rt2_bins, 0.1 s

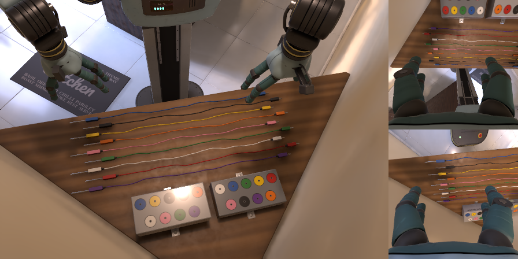R 364 -298 271, 6 8 -99, 7 99 8, 112, tips 19 -66 131, 19 66 131, -19 66 131, -19 -66 131. L 507 165 353, 0 0 -100, 0 -100 0, 112, tips 19 66 131, 19 -66 131, -19 -66 131, -19 66 131. Base. Camera 819 -126 906, -40 13 -91, 22 98 5

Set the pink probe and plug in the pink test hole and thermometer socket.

0 127 117 118 135 129 131 0 128 128 128 128 128 128 128 128 128 128 128 128 128 128 128 128 128 128 0 128 128 128 128 128 128 128 128 128 128 128 128 128 128 128
